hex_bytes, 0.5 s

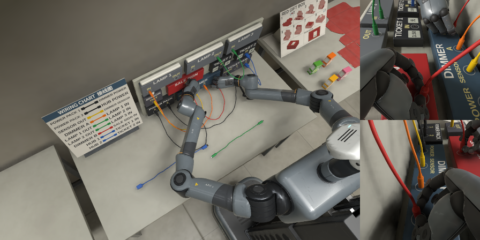R 204 1234 838, -45 61 65, -89 -23 -40, 0, tips 16 34 107, 25 55 110, 6 45 63, -14 43 56. L 40 1126 738, -39 62 68, -76 21 -62, 0, tips 17 -34 109, 25 -55 109, 6 -45 64, -14 -43 56. Base. Camera 1279, 0 90 43, 100 0 0

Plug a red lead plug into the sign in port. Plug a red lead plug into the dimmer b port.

800800800800800800FFF8238817AE80078F7978008008008008008008197FE7E1800800800FFF7FB81781480C7EA81C800800800800800800800800800
